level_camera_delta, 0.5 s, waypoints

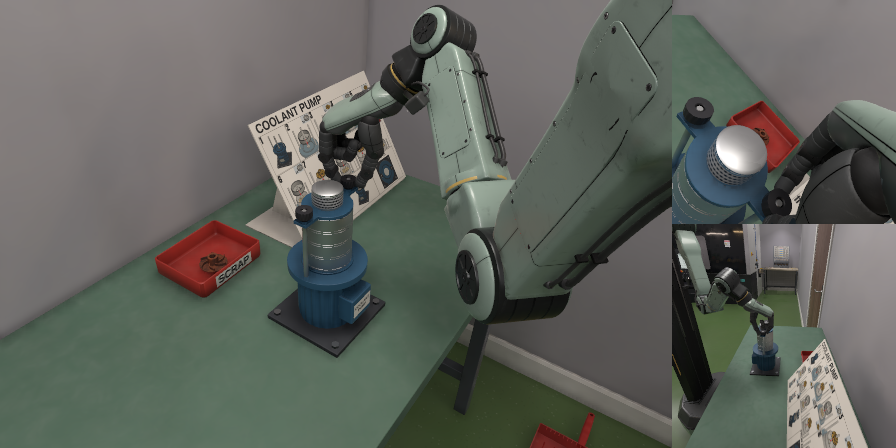R 25 414 720, 0 100 0, -95 0 31, 8, tips 18 36 148, 21 75 150, 8 52 87, -14 49 77. Camera 678, 1 58 82, 100 -1 0

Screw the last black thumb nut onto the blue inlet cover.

R501499498500578500492t509551472i510450471m500500492r500501494
